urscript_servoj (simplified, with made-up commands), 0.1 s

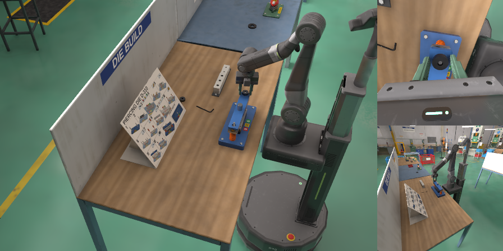R joints 7 9 118 0 52 -111, 323 -100 145, 0 0 -100, -97 -24 0, 42. Torso joints 475. Base. Camera 82 1444 1493, 24 -65 -72, -95 -32 -2
servoj([0.1269, 0.1597, 2.0677, -0.0016, 0.9138, -1.9370])
rq_move(158)
set_torso([0.475])
set_base([0.000, 0.000, 0.0000])

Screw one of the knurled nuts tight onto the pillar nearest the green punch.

servoj([0.1282, 0.1608, 2.0674, -0.0013, 0.9126, -2.4102])
set_base([0.000, 0.000, -0.0003])
